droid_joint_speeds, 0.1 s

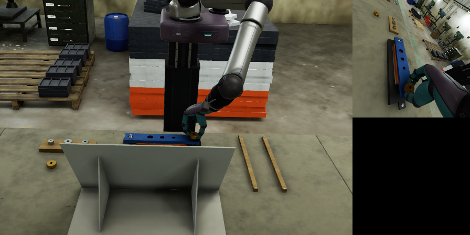R joints -42 86 -52 72 34 70 122, 534 26 73, 1 0 -100, -59 -81 -1, 24, tips 15 27 124, 24 65 125, 6 66 125, -10 43 56, -22 42 51. Torso joints 862. Base. Camera 1648 -74 771, -87 3 -49, 1 100 4

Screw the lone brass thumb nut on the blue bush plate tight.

[0.19, 0.02, 0.04, -0.21, 0.12, 0.31, 0.43, 0.91, 0.000, 0.000, 0.000, 0.000, 0.000, 0.000, 0.000, 0.000, 0.000, 0.000, 0.000, 0.000, 0.000, 0.000, 0.000, 0.000, 0.000, 0.000, 0.00]
